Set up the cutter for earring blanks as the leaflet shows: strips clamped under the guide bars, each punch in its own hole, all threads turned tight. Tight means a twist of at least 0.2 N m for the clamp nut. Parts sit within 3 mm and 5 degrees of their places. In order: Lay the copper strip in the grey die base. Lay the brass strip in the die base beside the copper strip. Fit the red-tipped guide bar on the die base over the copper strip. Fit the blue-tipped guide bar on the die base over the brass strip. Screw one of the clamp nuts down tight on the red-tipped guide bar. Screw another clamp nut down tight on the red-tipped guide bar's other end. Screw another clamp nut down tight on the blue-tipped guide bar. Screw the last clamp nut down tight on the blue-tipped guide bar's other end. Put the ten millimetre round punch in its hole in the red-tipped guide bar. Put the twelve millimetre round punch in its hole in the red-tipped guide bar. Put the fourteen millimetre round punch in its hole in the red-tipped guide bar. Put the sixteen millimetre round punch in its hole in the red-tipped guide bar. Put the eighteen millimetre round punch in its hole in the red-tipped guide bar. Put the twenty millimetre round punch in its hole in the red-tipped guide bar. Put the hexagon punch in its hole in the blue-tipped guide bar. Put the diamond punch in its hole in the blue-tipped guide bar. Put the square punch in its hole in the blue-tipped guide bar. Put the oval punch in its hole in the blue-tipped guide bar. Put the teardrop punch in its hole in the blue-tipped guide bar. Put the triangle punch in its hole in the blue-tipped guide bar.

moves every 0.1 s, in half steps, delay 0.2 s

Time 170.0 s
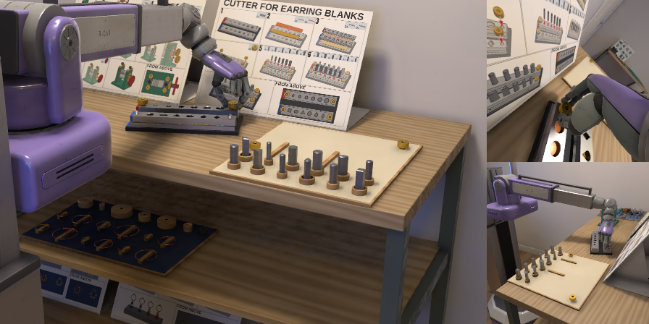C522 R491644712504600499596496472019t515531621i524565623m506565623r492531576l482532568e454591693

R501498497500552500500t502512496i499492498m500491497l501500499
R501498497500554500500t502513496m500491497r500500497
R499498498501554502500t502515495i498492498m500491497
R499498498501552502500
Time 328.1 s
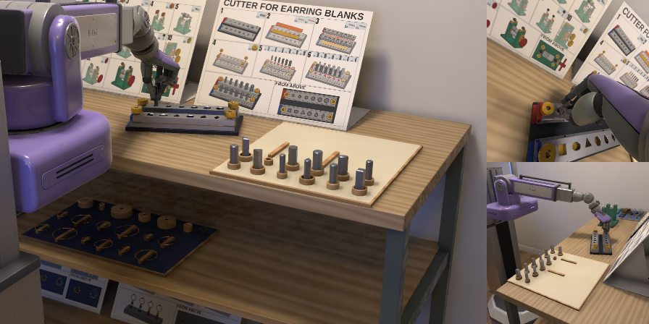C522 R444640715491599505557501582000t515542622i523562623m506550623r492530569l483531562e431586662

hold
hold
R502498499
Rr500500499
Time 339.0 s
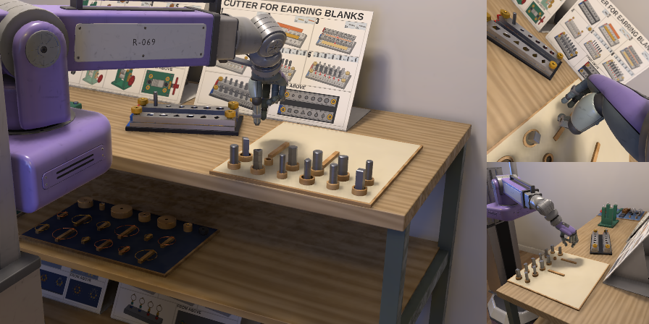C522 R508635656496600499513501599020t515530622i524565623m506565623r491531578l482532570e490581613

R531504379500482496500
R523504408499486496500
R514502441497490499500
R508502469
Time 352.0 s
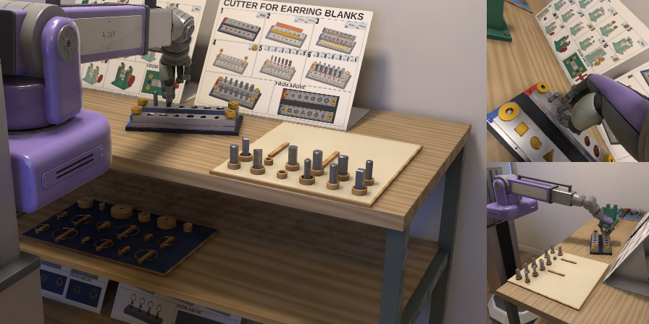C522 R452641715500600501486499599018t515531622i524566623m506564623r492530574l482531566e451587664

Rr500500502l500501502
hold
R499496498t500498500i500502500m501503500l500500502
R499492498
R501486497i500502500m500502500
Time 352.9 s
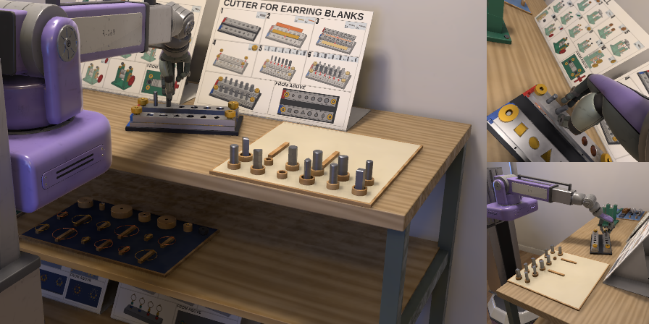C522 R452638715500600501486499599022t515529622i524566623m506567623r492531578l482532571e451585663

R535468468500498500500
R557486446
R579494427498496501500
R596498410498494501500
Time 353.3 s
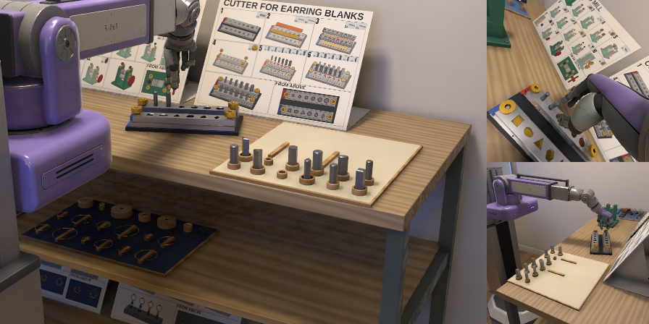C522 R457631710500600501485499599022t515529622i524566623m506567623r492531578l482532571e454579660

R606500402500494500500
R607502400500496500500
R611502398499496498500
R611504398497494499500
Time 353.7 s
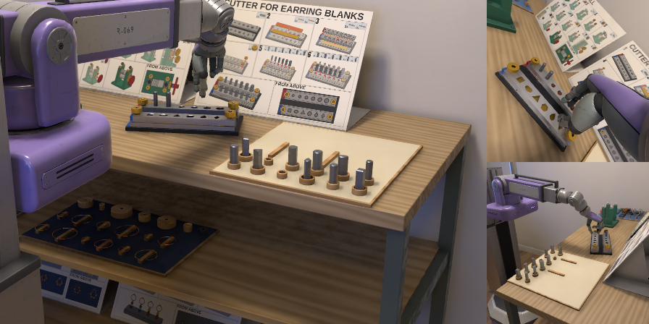C522 R476630693499600502482498598022t515529622i524566623m506567623r492531578l482532571e469578646

R613506397497494499500
R611508398497494499500
R611508398497494499500
R613508397497494499500
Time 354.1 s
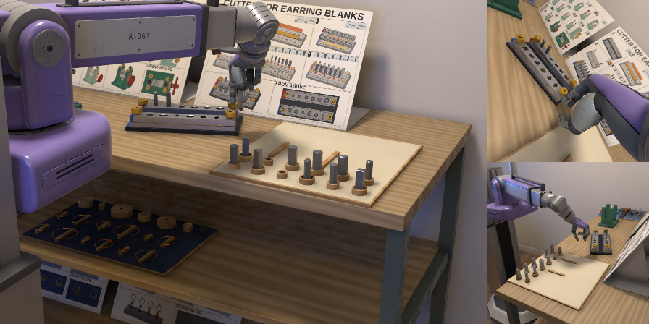C522 R498631672500600501478499598022t515529622i524566623m506567623r492531578l482532571e488579630

R613506397
R611506398497496499500
R611506398497494499500
R611508398497494499500
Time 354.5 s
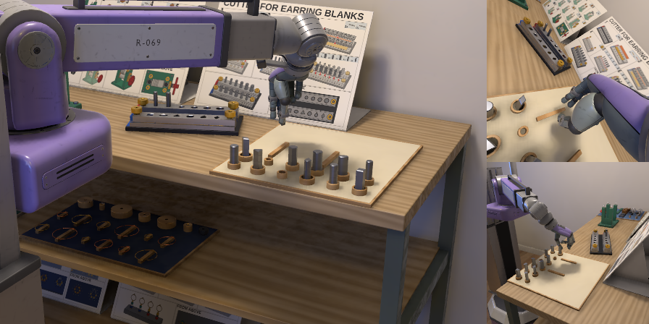C522 R520633652500600501475499597022t515529622i524566623m506567623r492531578l482532571e507580614

R611508398497494499500
R608508401
R603506405497496499500
R591506419497496499500
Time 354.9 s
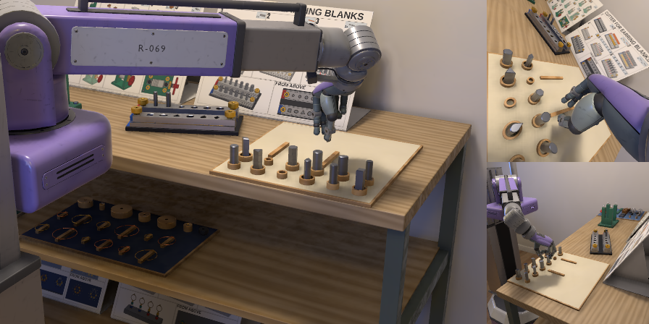C522 R542634631500600501471499596022t515529622i524566623m506567623r492531578l482532571e528582598

R572506436499496498500
R548504456
R525502476
R509500490498500501500
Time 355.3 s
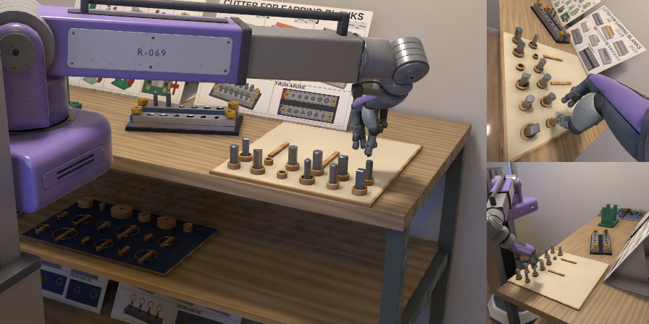C522 R559636616500600501469499595022t515529622i524566623m506567623r492531578l482532571e546583585

hold
R500498500
hold
hold
hold
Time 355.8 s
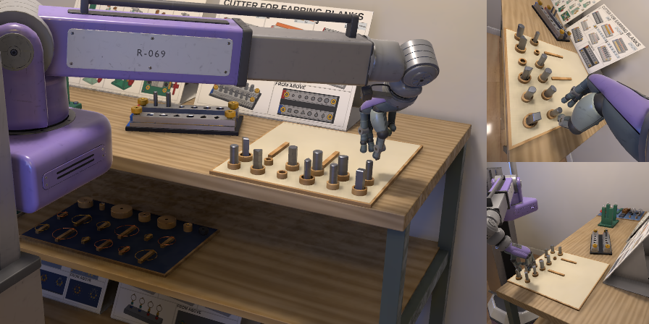C522 R562636614500600500469500595022t515529622i524566623m506567623r492531578l482532571e549583583

hold
R498500501
hold
hold
R498498501
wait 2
R497506499
R497514499
R499522498
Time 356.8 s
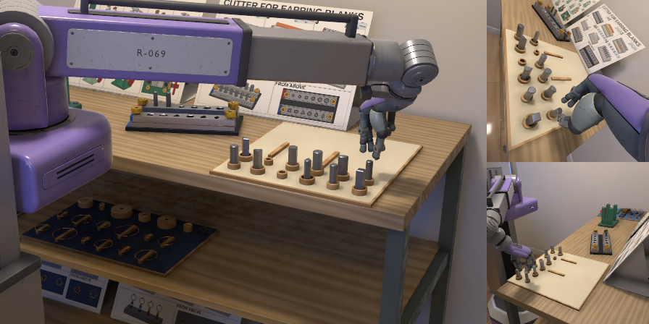C522 R561636614500600500469500595022t515529622i524566623m506567623r492531578l482532571e549583583

R499526498
R499528498500498500500
R498526501
R498518501
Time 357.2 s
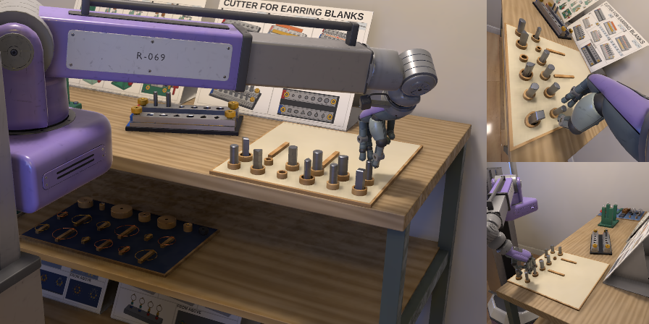C522 R561641614500600500468500595022t515529622i524566623m506567623r492531578l482532571e549587583

R498510501
hold
hold
hold
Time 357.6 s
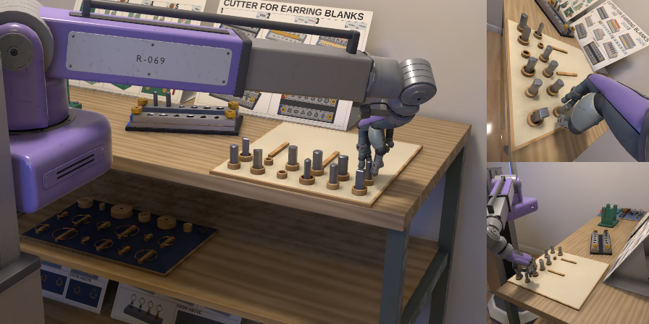C522 R561645614500600500468500595022t515529622i524566623m506567623r492531578l482532571e550591583

Rt500505500i500494499m500496500
Rt500507500i500492499m500494500
hold
Rt500505499i500496499m500494499
Rt500505500i500495499m500494500
Rt500500499
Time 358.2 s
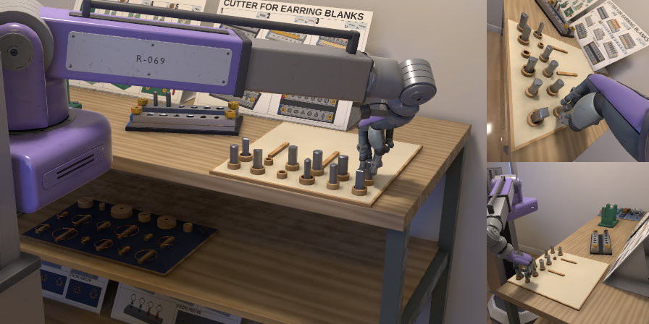C522 R561645614500600500468500595010t515535623i524559622m506562623r492531578l482532571e549591583

Rt501504498i499499500m500499499r500500499
Rt501509496i499499500m500498498r500499496l501500497
Rl502499496
Rt501509497i499497499m500496498r500499496
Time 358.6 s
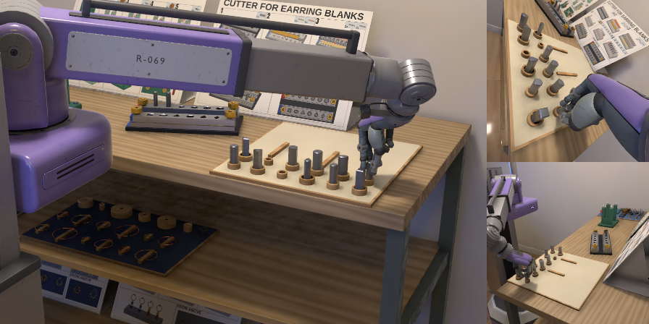C522 R561645614500600500468500595007t515535622i524556622m506558624r492531578l482532571e549591583

Rt501508498i499496499m500495498r500499496l502499496
R500496500t501507498r500499496l501499496
R500492500r500499496l501499496
R499486498r500499496l501500497
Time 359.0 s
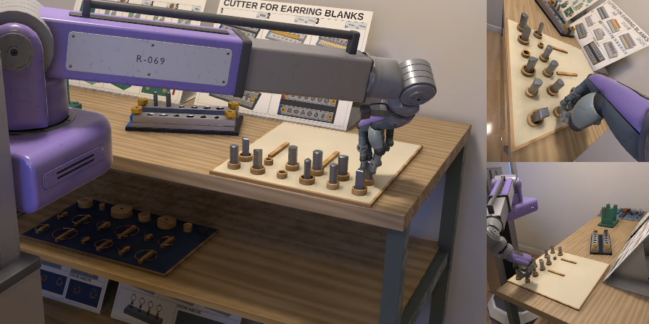C522 R561645614500600500468500595006t515537622i524558622m506559623r492530574l483531566e549591583

R497480499r500499496
R497472499
R498466501r500500496l500501498
R500464500
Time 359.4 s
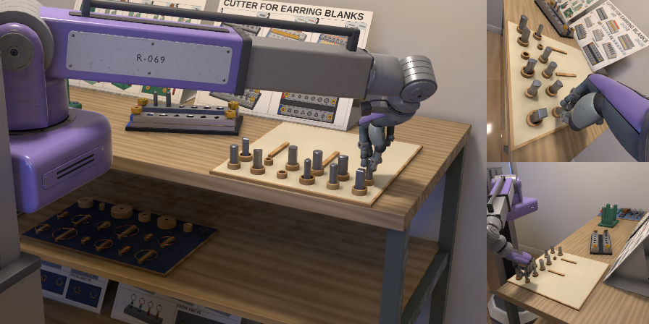C522 R561643614500600500468500595006t515537622i524557622m506559623r492529570l484530561e549589583

R500470500
R500476500
R497484499r500500497
hold
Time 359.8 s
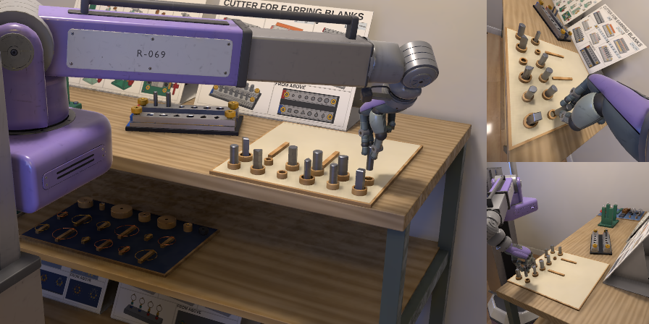C522 R561636614500600500468500595006t515537622i524557622m506559623r492529567l483531559e549583583

hold
hold
R497488503
R490478508
R478466521
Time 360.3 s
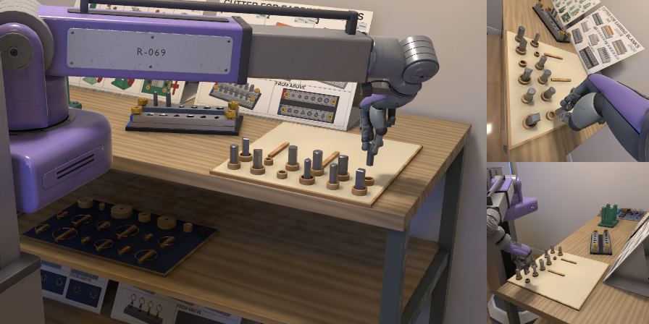C522 R561634614500600500468500595006t515537622i524557622m506559623r492529566l483531558e549582583

R462460536499502498500
R441468554
R426486571500504500500
R414496584
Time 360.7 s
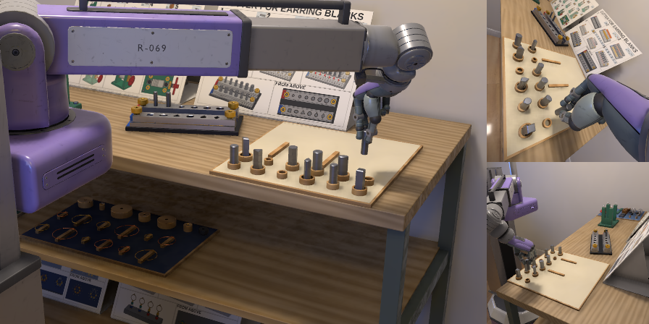C522 R557629618501600500468500595006t515537622i524557622m506559623r492529566l483531558e545577587

R409500588500504500500
R407504588500504500500
R405506589500504500500
R406506591501504502500
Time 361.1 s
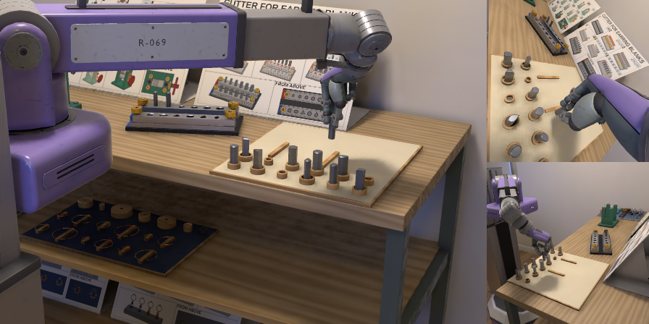C522 R541627634501600499471501596006t515537622i524557622m506559623r492529566l483531558e529575599

R406506591503504501500
R406508591502504499500
R406508591502504499500
R406508591t500507498i499497499
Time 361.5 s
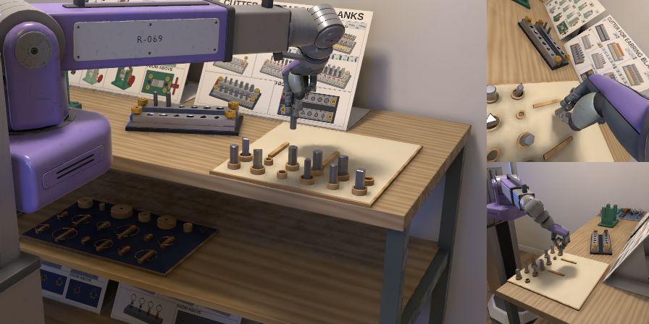C522 R522629653500600498473502596006t515537622i524557622m506559623r492529566l483531558e512576614

R406508591501504502500
R407508588
R407508588502504499500
R406508591502504499500
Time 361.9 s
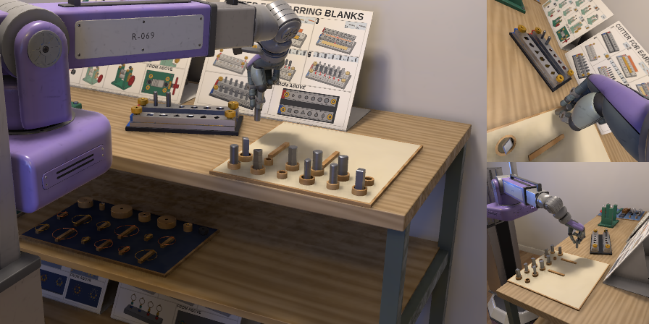C522 R503631671501600498476502597006t515537622i524557622m506559623r492529566l483531558e495578629

R406508591503504501500
R408508590501504502500
R408508590501504502500
R411508587502504499500
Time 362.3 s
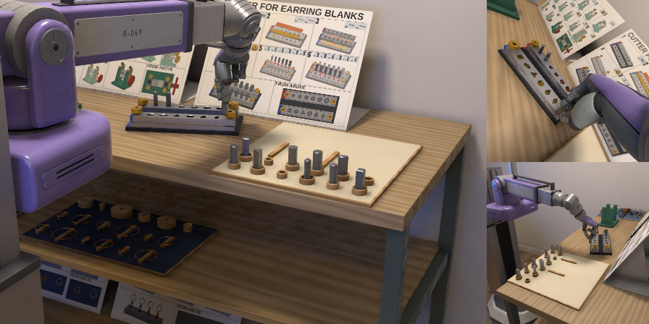C522 R485633690501600498478502598006t515537622i524557622m506559623r492529566l483531558e479579644

R418508578502504499500
R434506563
R452504548
R472502528
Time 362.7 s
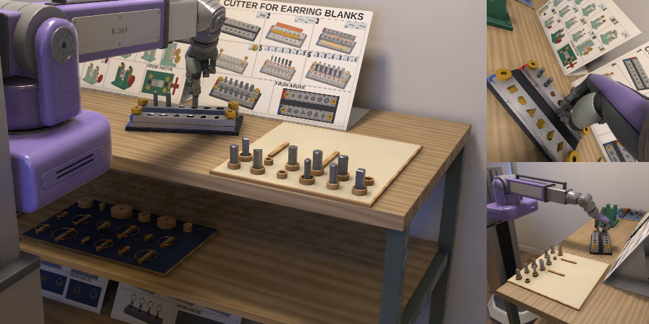C522 R467635707501600497481503598006t515537622i524557622m506559623r492529566l483531558e464581659

R488500513
R497500503
hold
hold
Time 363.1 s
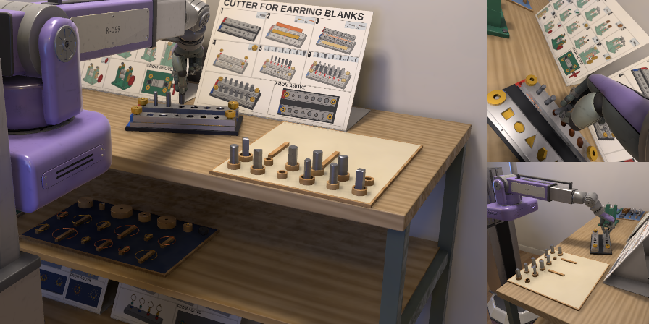C522 R460635714501600498481503598006t515537622i524557622m506559623r492529566l483531558e459582666

R501496497
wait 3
R500498496500502500500
hold
hold
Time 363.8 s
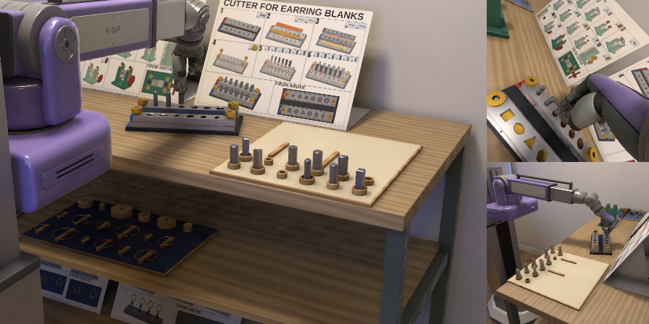C522 R460636715501600498482502598006t515537622i524557622m506559623r492529566l483531558e459582666

R501496497
hold
hold
R501498497500488500500
R501500497500476500500
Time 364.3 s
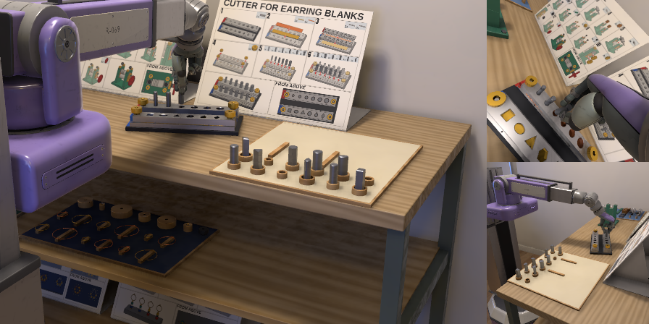C522 R460635714501600498482502598006t515537622i524557622m506559623r492529566l483531558e458582665

R501502497500474500500
R501504497500478500500
R501504497
R501504497500498500500
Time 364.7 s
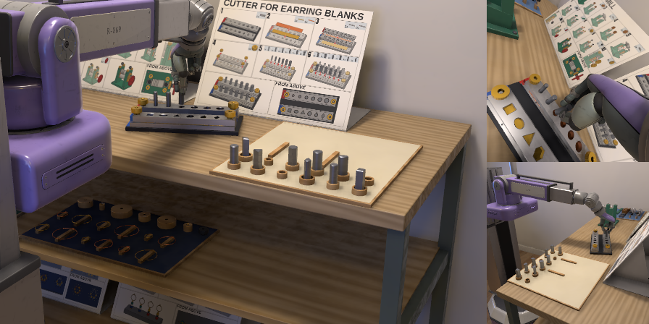C522 R460636714501600498470503595006t515537622i524557622m506559623r492529566l483531558e461582667

R501502497500510500500
R501502497500518500500
R499500498500526500500
R499500498502528499500
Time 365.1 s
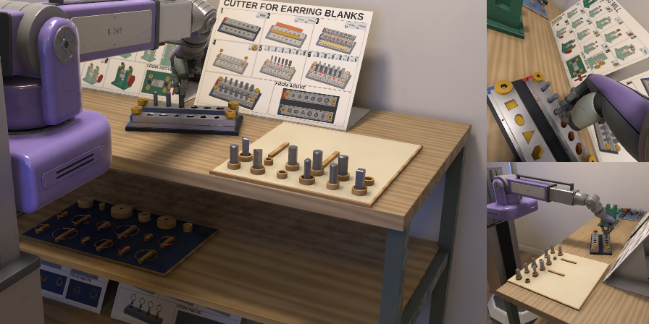C522 R460637714502600498468503595006t515537622i524557622m506559623r492529566l483531558e462583667

R499500498502530499500
R499500498500528500500
R499500498500526500500
R501500497500522500500
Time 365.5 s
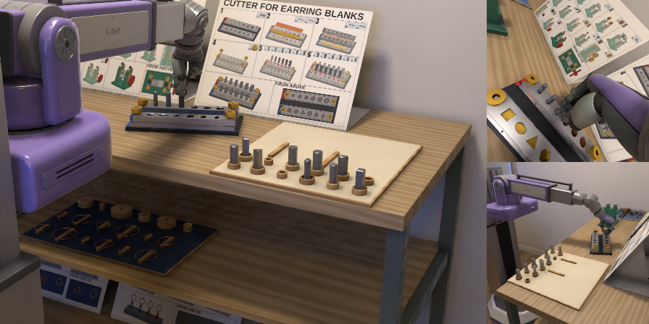C522 R460638714501600498486502599006t515537622i524557622m506559623r492529566l483531558e457584665

hold
hold
R499498498
hold
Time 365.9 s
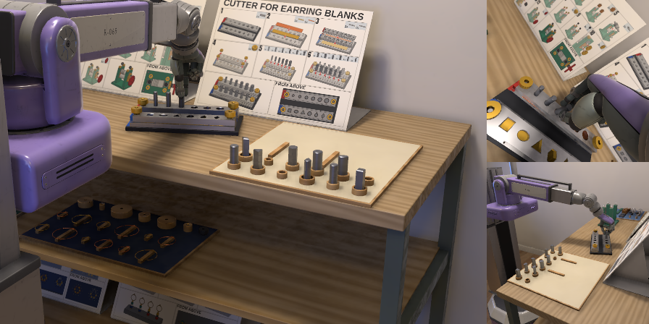C522 R460638714500600497501503600006t515537622i524557622m506559623r492529566l483531558e454584664

hold
R501502497500494500500
R501506497500488500500
R501508497500484500500
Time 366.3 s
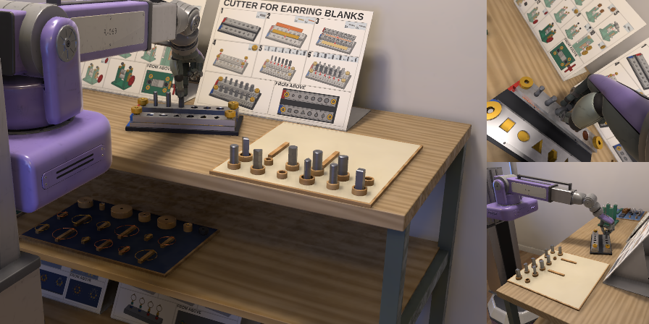C522 R460638714501600497501503600006t515537622i524557622m506559623r492529566l483531558e454584664

R502506499502482499500
R502506499502486499500
R501504497500490500500
hold
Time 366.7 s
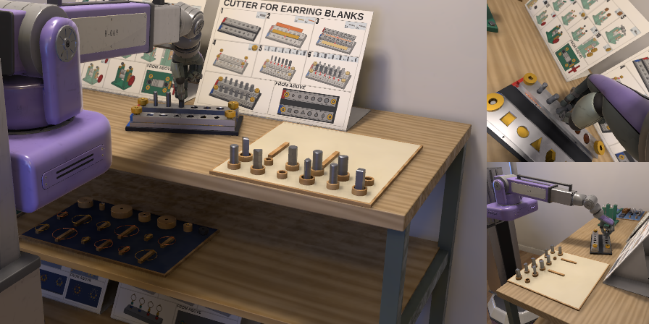C522 R460640714501600498491502600006t515537622i524557622m506559623r492529566l483531558e456586665

hold
hold
Rt500504499i500499500m500497499r500500499
Rt499500500i500499500m500499500r500500501l500500501
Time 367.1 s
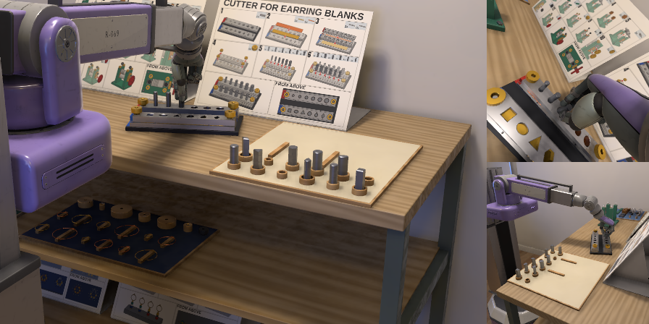C522 R460641714502600498486503599006t515537622i524557622m506559623r492529566l483531558e457586665

Rt500499500i500501500m500501500r499500500l500500499
Ri500501500r500500499l501500500
Rt500499500i500502500m500501500r500500499l501500500
Ri500502500m500501500
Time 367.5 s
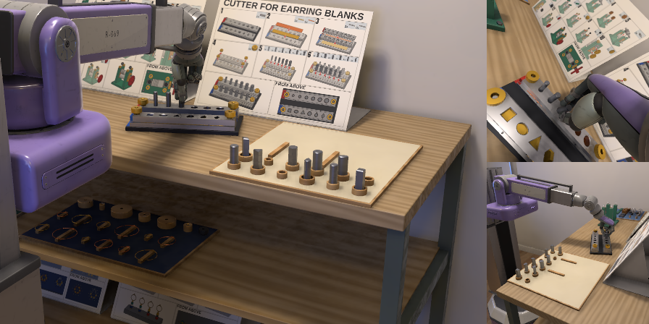C522 R460641714502600498486503599009t514535623i524558622m506560623r492529566l483531558e457586665

Rt500496500i500504500m500504500
hold
hold
Rt501498500i500503501r500500503l500500506
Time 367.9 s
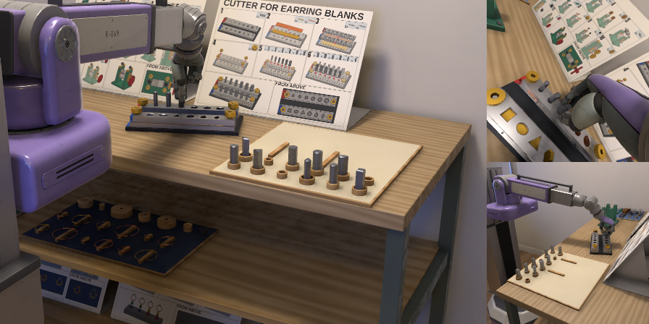C522 R460641714502600498486503599014t514533623i524561622m506563623r492529566l483531558e457586665

Rm500501500l499500506
Rr499502509l500499507
Rl500501507
Rr499502506
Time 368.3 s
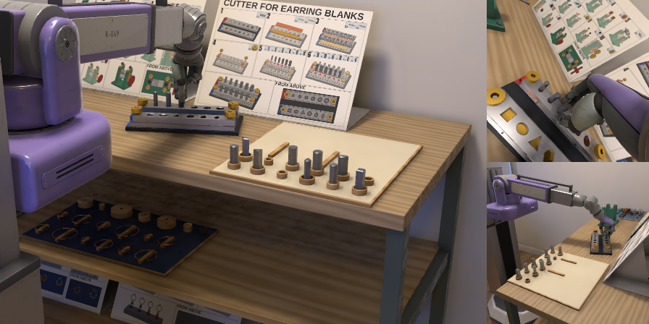C522 R460641714502600498486503599019t515531622i524565623m506565623r492529570l482531563e457586665

Rl500502504
Rr500501502
Rr500500501l500501502
hold
R501494497t500497500i500502500m500503500
R501490497
